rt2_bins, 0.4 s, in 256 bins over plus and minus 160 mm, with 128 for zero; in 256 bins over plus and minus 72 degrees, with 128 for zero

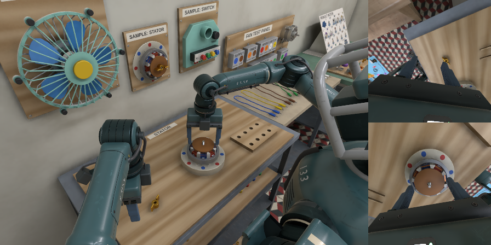R 463 -1 107, 0 0 -100, -71 -71 0, 84. L 373 326 156, 0 0 -100, 83 -56 0, 61. Base. Camera 39 463 642, 60 -54 -59, -67 -74 -1

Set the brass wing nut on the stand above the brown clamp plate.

0 118 94 142 128 128 128 59 138 111 110 127 128 71 176 128 128 128
